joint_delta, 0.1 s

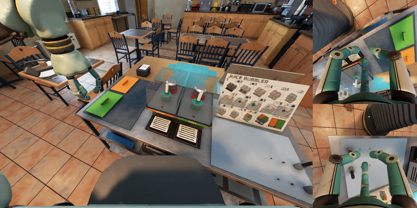R joints 69 102 -85 69 -108 124 62, 168 -657 153, -17 43 -88, 78 60 14, 27, tips 0 -21 146, 18 11 147, -18 11 147. L joints 114 51 -84 112 -116 135 83, 408 252 365, 1 0 -100, 37 93 0, 30, tips 0 23 147, 20 -11 147, -20 -12 147. Torso joints 360. Base. Camera 104 -2 616, 70 0 -72, 0 -100 0

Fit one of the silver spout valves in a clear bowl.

R476470463400527487439499t500500501i500500500m500500500 L500500500500500500499499t500500500i500500500m500500500 B500500500
